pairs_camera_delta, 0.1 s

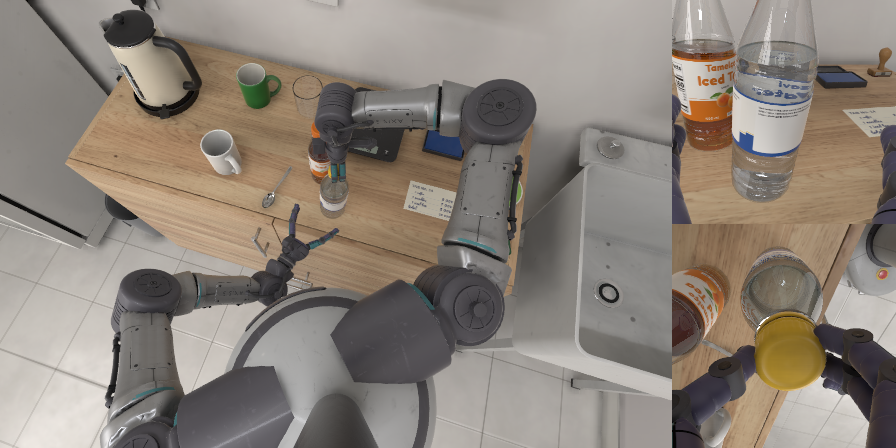R 1 -110 692, 0 36 93, 11 93 -35, 22, tips 0 -15 94, 8 18 96, -8 19 96. L -45 -7 749, 53 -79 31, 85 50 -19, 83, tips 0 50 96, 8 -49 97, -8 -49 97. Camera 821, 0 -36 -93

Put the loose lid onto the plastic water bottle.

R: position x=-2 y=-3 z=+2 rotation rx=+0.0 ry=+0.1 rz=+0.1 grip=-15 thumb thumb_x=+0 thumb_y=+34 thumb_z=-27 index index_x=+0 index_y=-32 index_z=-19 middle middle_x=+0 middle_y=-32 middle_z=-16 | L: position x=+4 y=-8 z=+3 rotation rx=+0.0 ry=-0.7 rz=-1.9
